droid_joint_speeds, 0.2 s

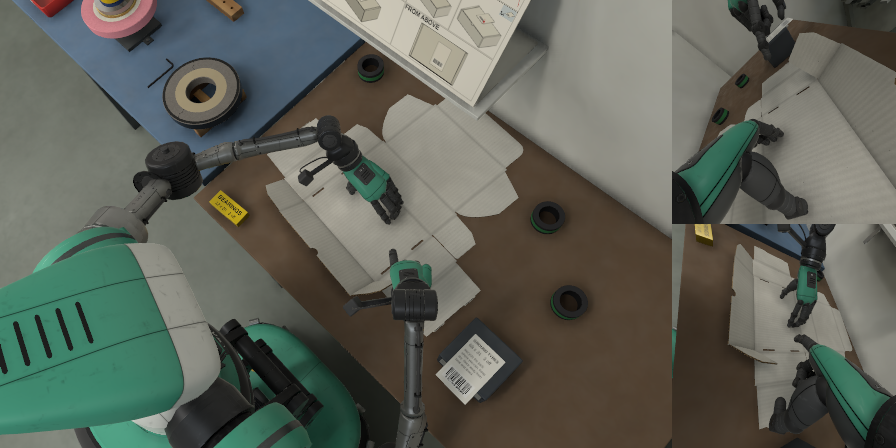R joints 35 32 -19 123 52 -103 -6, 437 -151 109, -10 -16 -98, 65 74 -19, 56, tips 16 21 107, 26 140 100, 6 44 74, -10 40 66, -21 39 60. L joints 68 31 -63 74 93 -67 -56, 561 70 16, 2 -2 -100, -6 100 -2, 96, tips 16 8 123, 21 -106 124, 4 -106 125, -13 -107 122, -28 -104 102. Torso joints 221. Base. Camera 235 -327 1183, 19 33 -92, 71 -70 -11

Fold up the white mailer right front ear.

[0.30, 0.33, -0.35, -0.07, 0.48, -0.05, -0.03, 0.42, 0.000, 0.000, 0.000, 0.000, 0.000, 0.000, 0.000, 0.000, 0.000, 0.000, 0.000, 0.000, 0.000, 0.000, 0.000, 0.00, 0.01, 0.00, 0.01, 0.00, 0.00, 0.00, 0.01, 0.000, 0.000, 0.000, 0.000, 0.000, 0.000, 0.000, 0.000, 0.000, 0.000, 0.000, 0.000, 0.000, 0.000, 0.000, -0.002, 0.000, 0.000, 0.00]
